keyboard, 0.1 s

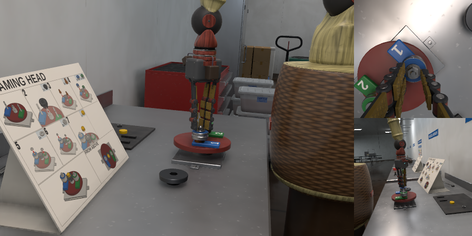R 78 257 1043, 0 100 0, -82 0 -58, 26. Camera 373, 1 23 97, 100 -5 0

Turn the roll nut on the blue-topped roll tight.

> x19
